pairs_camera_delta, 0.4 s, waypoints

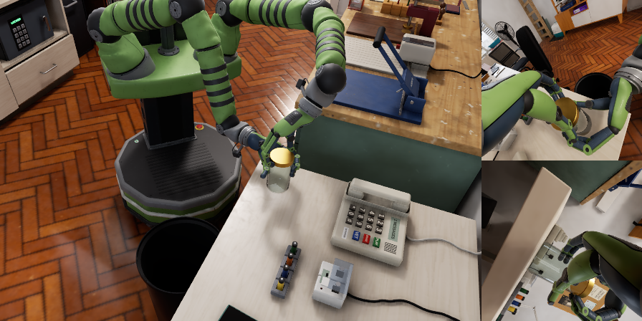R 106 35 1159, 19 67 -72, 98 -10 16, 72, tips 14 -2 145, 23 84 145, 6 85 145. L 119 -13 1132, -4 75 67, 86 -32 41, 70, tips 17 1 146, 22 -83 144, 5 -84 144. Camera 1621, 4 -74 -68

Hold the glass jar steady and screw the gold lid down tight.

R: position x=+0 y=+0 z=+0 rotation rx=+0.1 ry=-0.5 rz=-0.3 grip=-14 thumb thumb_x=+0 thumb_y=+8 thumb_z=+1 index index_x=-1 index_y=-7 index_z=-1 middle middle_x=+0 middle_y=-4 middle_z=-1 | L: position x=+0 y=+0 z=+1 rotation rx=+0.2 ry=-2.2 rz=-1.8 grip=-15 thumb thumb_x=-5 thumb_y=-10 thumb_z=+2 index index_x=+0 index_y=+7 index_z=+0 middle middle_x=+1 middle_y=+3 middle_z=+0
